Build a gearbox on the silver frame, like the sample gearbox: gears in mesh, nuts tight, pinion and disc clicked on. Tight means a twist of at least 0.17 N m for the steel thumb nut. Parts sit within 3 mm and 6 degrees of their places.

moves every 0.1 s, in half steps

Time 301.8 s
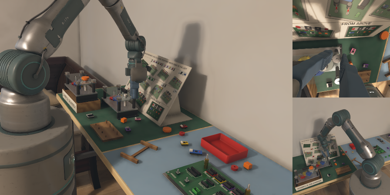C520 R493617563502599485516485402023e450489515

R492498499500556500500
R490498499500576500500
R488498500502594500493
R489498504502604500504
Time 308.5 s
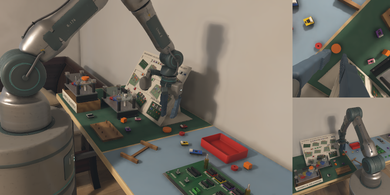C520 R527624527497600502415496552030e472490492

R493552488497498499500
R494548490
R495536496
R498528497
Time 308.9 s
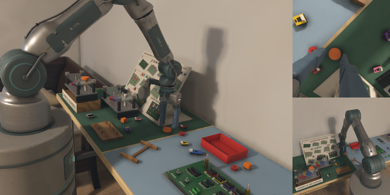C520 R526634526497600501414497551045e476495495

R498526497
R499522498
R499516498
hold
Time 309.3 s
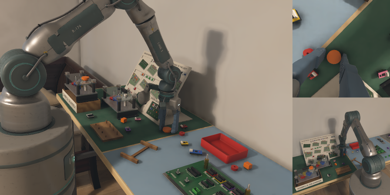C520 R526639526497600501414497551045e478498496

hold
hold
hold
R499498498500500500484
R500498496
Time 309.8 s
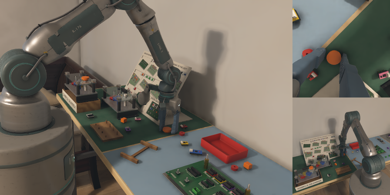C520 R526640525497600501414497551045e478498496

hold
hold
hold
R499494498
R499480498502500499493
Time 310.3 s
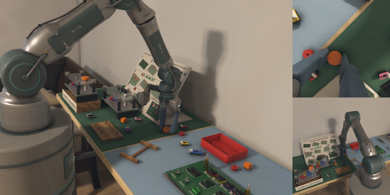C520 R526640525497600501414497551036e478498496

R497460499
R495428499
R491402505498498501500
R469396526498484501500
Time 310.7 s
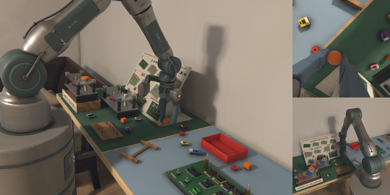C520 R526626526498600502414497551036e472490493

R442410548500468500500
R420426568500456500500
R412440577501450502500
R406458582501448502500
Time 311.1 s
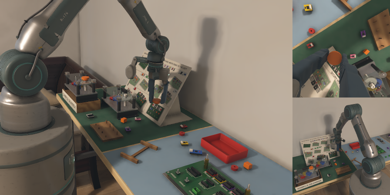C520 R511610539498600501403498524036e458480495

R403476583500448502500
R401496585500448502500
R402510585502450502500
R408518580502452502500
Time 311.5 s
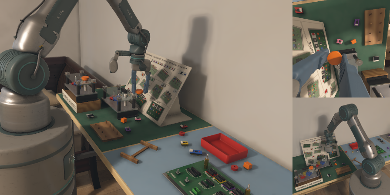C520 R491608557498600499401498487036e448479503

R417518573502456502500
R437514553502468502500
R458508533501480503500
R482502515502490501500
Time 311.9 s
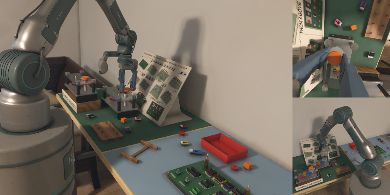C520 R478611568497600498407497464036e443482511

R494500504
hold
hold
hold
R499502497
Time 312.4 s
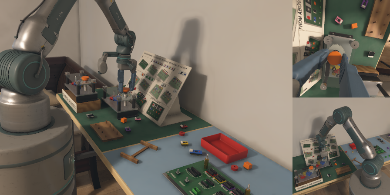C520 R477612570497600499408497462036e442482511

R499506497
R497508497499500502500
R497506497
R499506497
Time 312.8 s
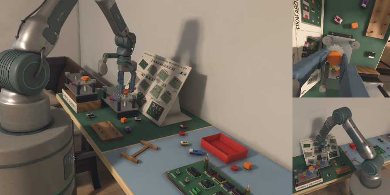C520 R477614570496600498408496462036e443483512

R499508497
R498510499
R496508498
R497508497
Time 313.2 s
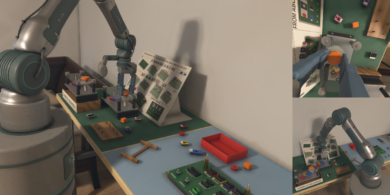C520 R477616570496600498408496462036e444484513

R499506497
R499504497
hold
hold
R498498499500500500500
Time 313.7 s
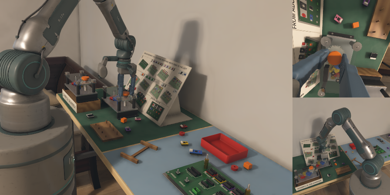C520 R477617570497600499408496462036e444484514

hold
hold
hold
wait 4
R499498497500500500514
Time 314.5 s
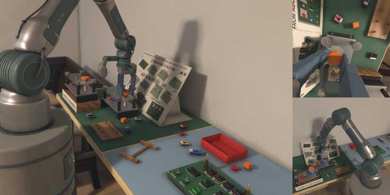C520 R477617570497600498408496462036e444484514

R499498497500500500508
hold
hold
hold
